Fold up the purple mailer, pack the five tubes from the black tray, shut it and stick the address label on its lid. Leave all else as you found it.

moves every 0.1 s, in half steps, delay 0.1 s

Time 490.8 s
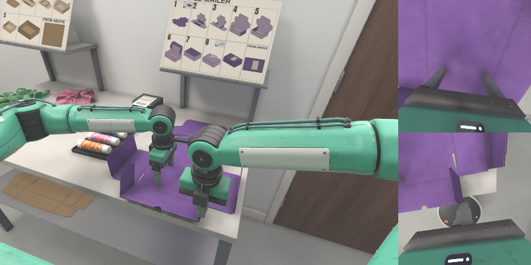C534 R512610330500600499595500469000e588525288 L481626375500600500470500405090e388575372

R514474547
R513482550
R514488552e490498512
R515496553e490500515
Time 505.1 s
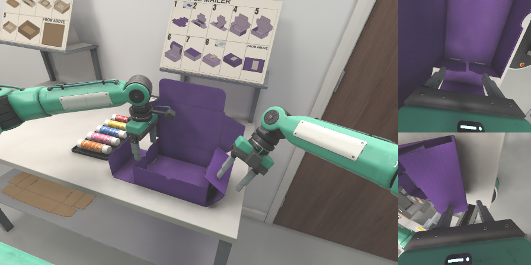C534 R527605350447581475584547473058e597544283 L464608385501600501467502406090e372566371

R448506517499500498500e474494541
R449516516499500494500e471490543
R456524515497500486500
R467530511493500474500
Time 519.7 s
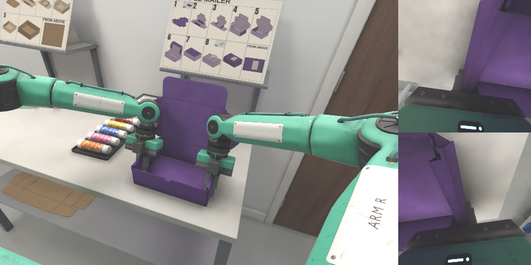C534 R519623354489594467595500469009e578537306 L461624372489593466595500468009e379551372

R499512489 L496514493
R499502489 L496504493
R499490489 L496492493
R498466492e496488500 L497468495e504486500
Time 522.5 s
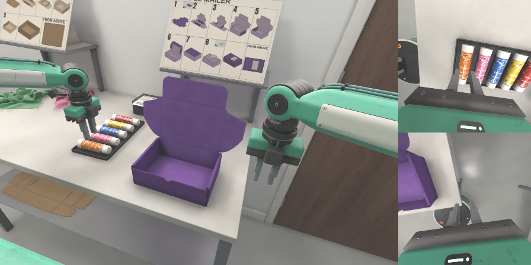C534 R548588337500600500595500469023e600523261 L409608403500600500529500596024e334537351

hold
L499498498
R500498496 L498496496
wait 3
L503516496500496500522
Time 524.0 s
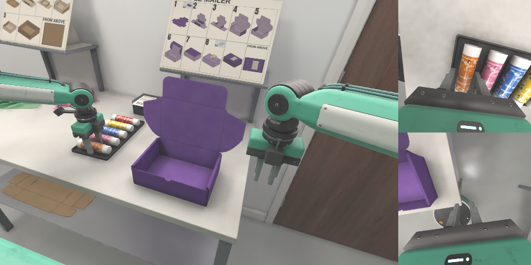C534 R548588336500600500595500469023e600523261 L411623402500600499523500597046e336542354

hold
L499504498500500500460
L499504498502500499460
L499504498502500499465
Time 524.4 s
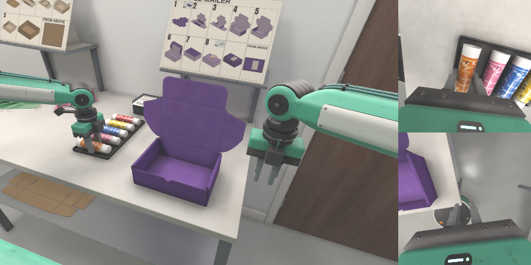C534 R548588336500600500595500469023e600523261 L411623402500600499523500597034e336542354

hold
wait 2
L499484498
L497452499
L506412494500508500500e500466491
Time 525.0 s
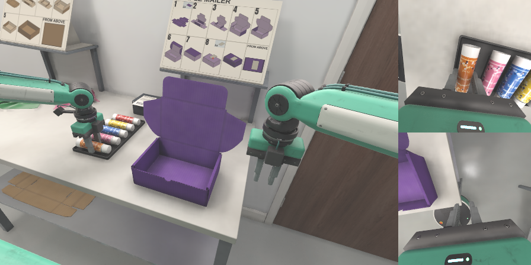C534 R548588337500600499595500469023e600523261 L411621402500600500523500597033e335541353

L518386483501524502500e507454492
L535396472501546502500e515460499
L548432463500564500500e525476509
L562464460498576501500e534484518
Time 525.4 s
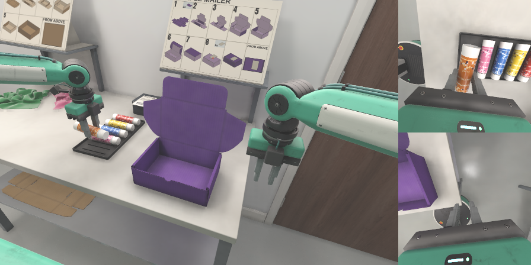C534 R548588336500600500595500469023e600523261 L416600399500600501546499589033e337532352

L574482456498580501500e545488526
L589490455500574500500e560488531
L611494452502568499500e580488539
L625498454500558500500e600488544
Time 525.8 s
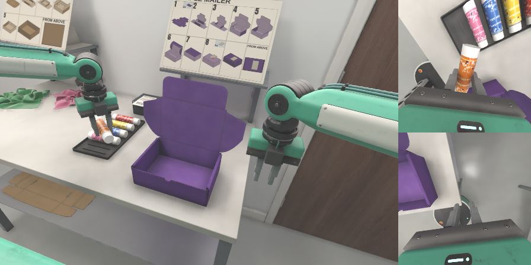C534 R548588336500600499595500469023e600523261 L433597389500600500587500550033e349529358

L632502459500548500500e614492543
L634506462499542498500e618500539
L634506462501540497500e623502532
L632506463501538497500e626506523
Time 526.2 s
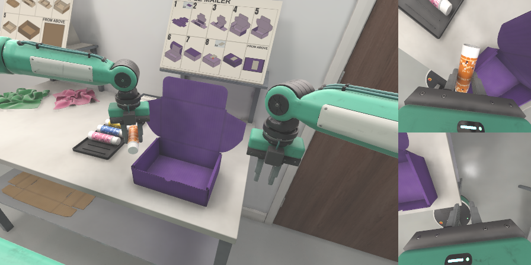C534 R548588336500600499595500469023e600523261 L462597381500600499599501516033e375528366

L632504463502538499500e628510515
L631506462500538500500e631514507
L634506462499540498500e631518498
L621506467501536497500e618520491
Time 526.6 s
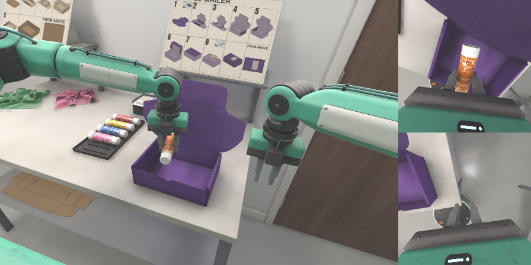C534 R548588336500600500595500469023e600523261 L492599372499600499599501486033e403530367

L597502473501528497500e598518488
L563500482501520497500
L526500493
hold
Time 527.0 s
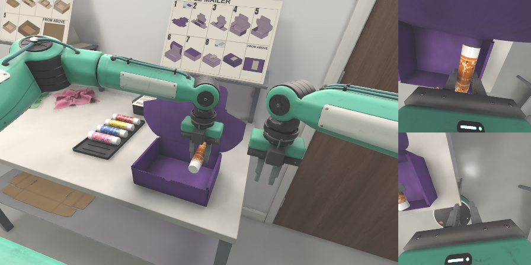C534 R548588336500600500595500469023e600523261 L511600367500600500594500467033e418533365

hold
hold
hold
hold
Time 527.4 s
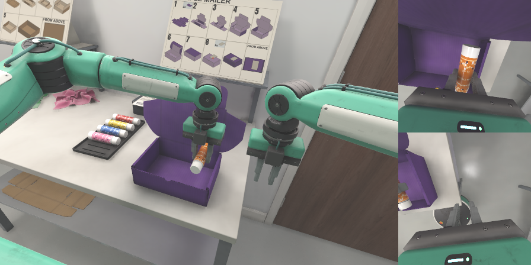C534 R548588336500600500595500469023e600523261 L510600367500600500594499467033e418533365

L496496500
hold
hold
hold
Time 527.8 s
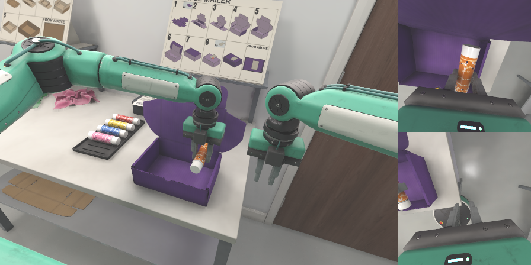C534 R548588336500600500595500469023e600523261 L510600367500600500594499467033e417532365

L497516499
L497536499
L497552499
L499560498
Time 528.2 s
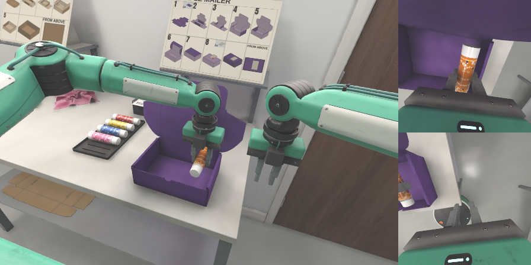C534 R548588336500600500595500469023e600523261 L510607368500600500595500467033e418536366

L499566498e514532504
L499564498
L497554499
L497542499
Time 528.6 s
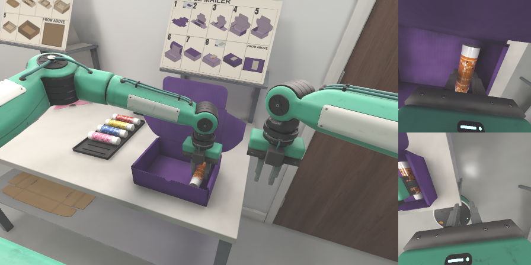C534 R548588336500600500595500469023e600523261 L510621367500600500595500467033e419543367

L497522499
hold
hold
hold
hold
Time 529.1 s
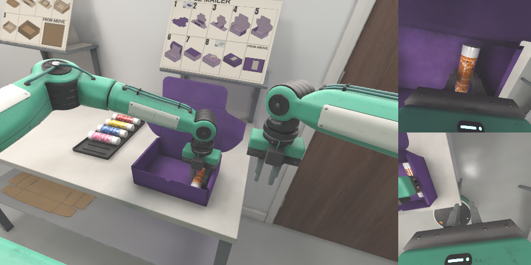C534 R548588336500600500595500469023e600523261 L510624367500600500594499467033e420545367

L499498498500500500514
L499498498500500500507
hold
hold
hold
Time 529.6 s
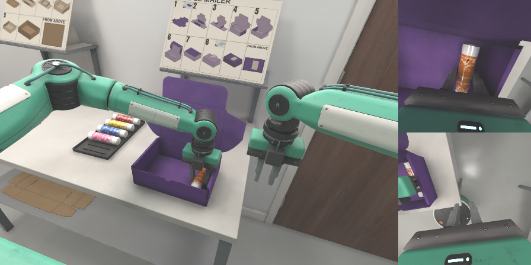C534 R548588336500600500595500469023e600523261 L510624367500600500594500467040e420545367

hold
L497480499
L497448499
L493414499e492454493
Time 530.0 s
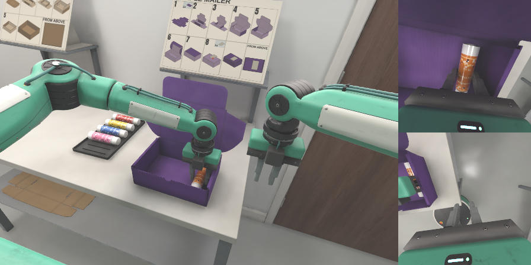C534 R548588336500600499595500469023e600523261 L510621368500600500595500467040e419543367

L485390501500496500500e484440491
L459396508500488500500
L416430520500476500500
L384464530500466500500e391472508
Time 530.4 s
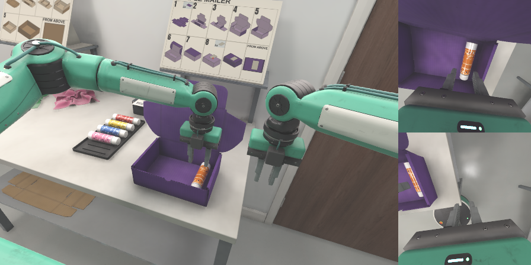C534 R548588336500600500595500469023e600523261 L504600369500600500596500473040e408531367

L371484535500464500500e383484506
L370494533498462501500e382492500
L370496533498462501500e383496492
L370496533499462503500e383496485
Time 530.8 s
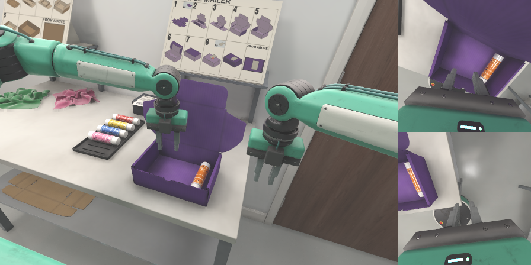C534 R548588336500600500595500469023e600523261 L477597377501600500600499501040e382528367

L370496533501462502500
L370496533500462500500
L370496533498462501500e392510467
L373500538498458501500e403508463
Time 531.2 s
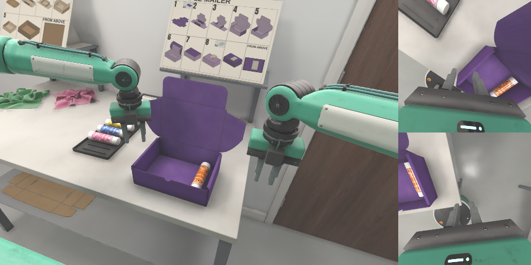C534 R548588336500600500595500469023e600523261 L446596385501600500595499532040e356529361

L382504547500450500500
L400514558501440502500
L421526569499432503500
L441532577498426501500e491516500
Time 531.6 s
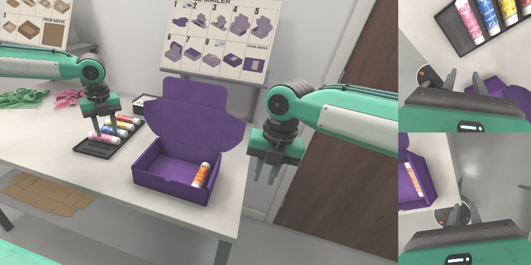C534 R548588336500600500595500469023e600523261 L424599398501600500572500569040e342533355

L449534579500426500500e504514507
L456530571503432501500e506512508
L463526558503444501500e510512510
L477516537500464500500
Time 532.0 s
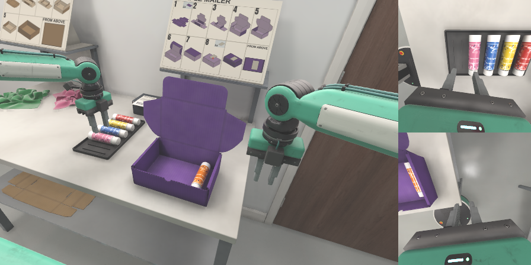C534 R548588336500600499595500469023e600523261 L415606412500600500533500594040e342535356

L491506516500484500500
L499498503
hold
hold
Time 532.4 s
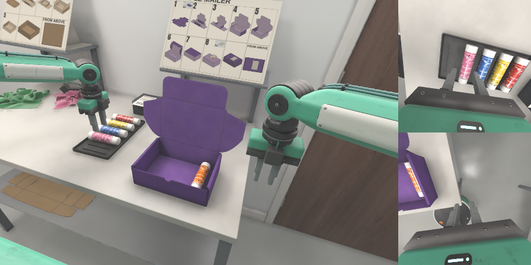C534 R548588336500600500595500469023e600523261 L413607416500600499522501597040e343536357

hold
hold
L501498497
hold
L501498497
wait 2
L503514501500496500506
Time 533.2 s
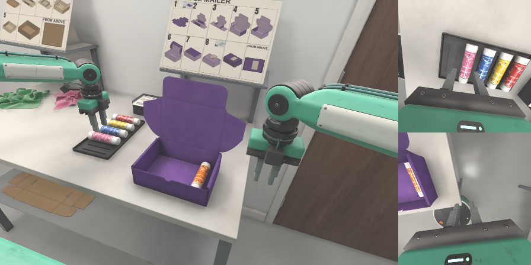C534 R548588336500600500595500469023e600523261 L414607416500600500523500597040e343536357

L505534504500492500500
L505552504500492500500
L503560501502494499500
L502554499e510520510
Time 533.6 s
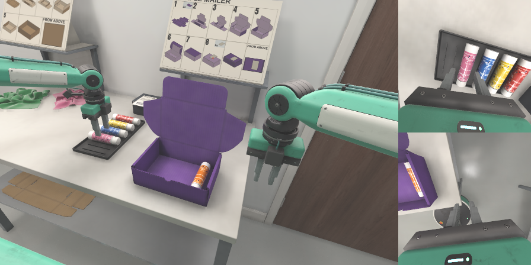C534 R548588336500600499595500469023e600523261 L415616417500600499518500598046e344540359

L501540497e512512510
L501522497
hold
hold
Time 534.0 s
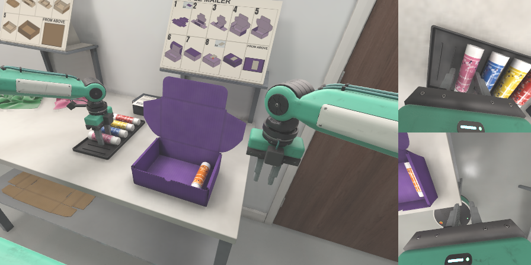C534 R548588336500600500595500469023e600523261 L415624417500600500517500599046e345542359

hold
L499498498500500500460
L499498498500500500460
L499498498500500500460
L499498498500500500490
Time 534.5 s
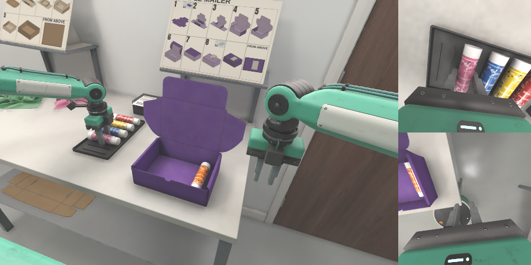C534 R548588336500600500595500469023e600523261 L415624417500600500517500599033e345542359

L499498498500500500490
L501498497500500500490
L501480497
L499450498
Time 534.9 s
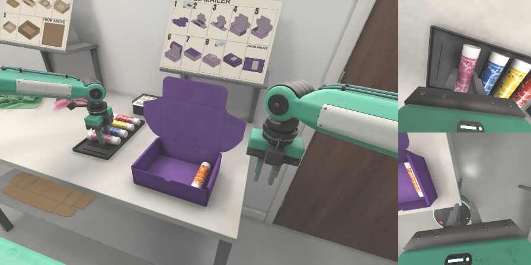C534 R548588336500600500595500469023e600523261 L415623416500600500517500598033e345541359

L502416492500506500500
L509392479501516502500e498458488
L520398460501534502500e497458486
L532430437500556500500e499470489
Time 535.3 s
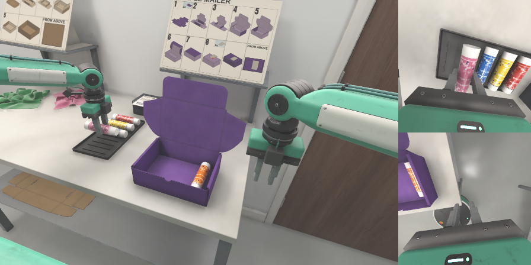C534 R548588336500600499595500469023e600523261 L416605414500600501526499597033e343534356

L541462424498570501500
L545478419498574501500
L555488421500574500500
L573492425500572500500e536490517
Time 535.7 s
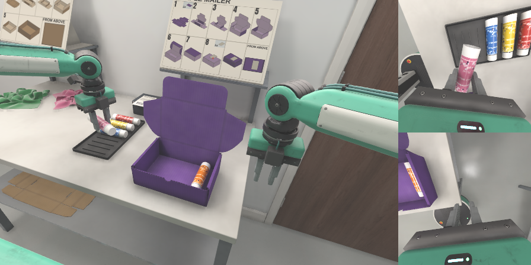C534 R548588336500600499595500469023e600523261 L425597398500600500570500571033e343531355

L594496434498566501500e563486530
L613502449500558500500e589490539
L622508460500550500500e603496540
L624506465500546500500e610500536
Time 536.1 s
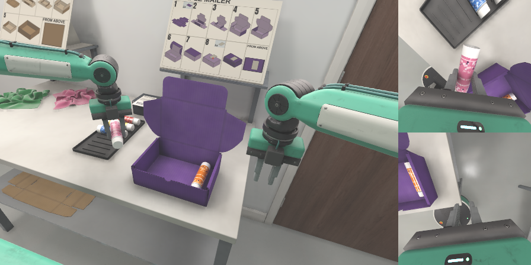C534 R548588336500600499595500469023e600523261 L450597384499600500596501527033e361529362

L624504465499544498500e614504532
L624506465499544498500e615506525
L624506468501544497500e619510518
L624508468502544499500e619514511
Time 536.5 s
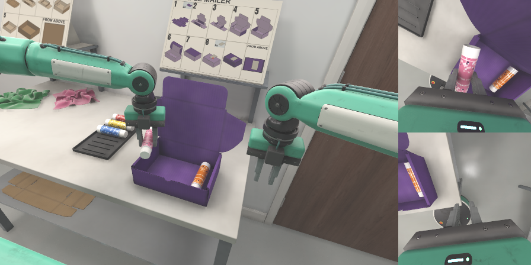C534 R548588336500600500595500469023e600523261 L474599378499600500600500497033e386529368

L613506469502542499500e611514504
L591504474500534500500e592516498
L559502482499522498500e560512497
L523500492e524508498
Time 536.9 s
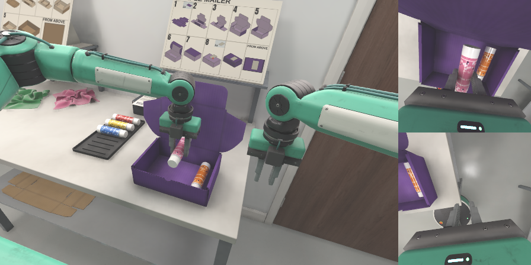C534 R548589336500600500595500469023e600523261 L497600372499600500595501470033e406532367

L502498499501502497500
hold
hold
hold
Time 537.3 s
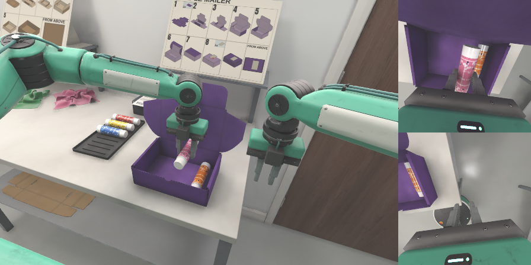C534 R548588336500600500595500469023e600523261 L498600372500600500595500467033e406532367

L497498499
L496498500
hold
hold
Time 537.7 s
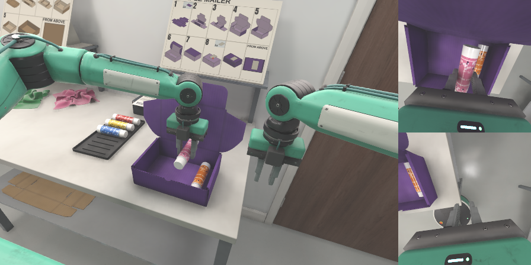C534 R548588336500600500595500469023e600523261 L498600372500600500595500468033e406532367

hold
L497518499
L497540499
L497558499
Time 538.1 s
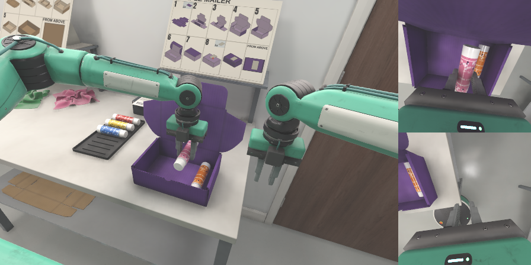C534 R548588336500600500595500469023e600523261 L498605372500600500595500468033e406534368

L499570498
L499576498e511538508
L501572497e516534505
L515548494
